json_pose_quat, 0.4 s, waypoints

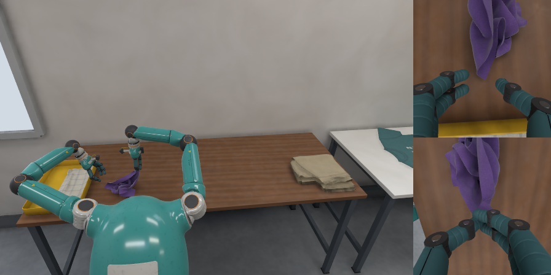R 474 64 949, 0 1 -100, 100 1 0, 0, tips 0 -7 144, 12 -5 143, -12 4 148. L 494 286 889, 2 -43 -90, -99 11 -7, 36, tips 0 27 145, 12 -26 147, -12 -26 146. Base. Camera -756 -212 1877, 85 -8 -52, -9 -100 0
{"right": {"position": [0.474, 0.064, 0.949], "rotation": [0.001, -0.704, -0.710, -0.003], "gripper": 0.000, "thumb": [0.000, -0.007, 0.144], "index": [0.012, -0.005, 0.143], "middle": [-0.012, 0.004, 0.148]}, "left": {"position": [0.494, 0.286, 0.889], "rotation": [0.139, 0.645, -0.732, 0.170], "gripper": 0.036, "thumb": [0.000, 0.027, 0.145], "index": [0.012, -0.026, 0.147], "middle": [-0.012, -0.026, 0.146]}, "base": [0.000, 0.000, 0.000]}

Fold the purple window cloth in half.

{"right": {"thumb": [0.000, 0.016, 0.130], "index": [0.012, -0.015, 0.136], "middle": [-0.012, -0.019, 0.135]}, "left": {"position": [0.503, 0.273, 0.862], "rotation": [0.181, 0.651, -0.714, 0.184], "index": [0.012, -0.026, 0.146]}}
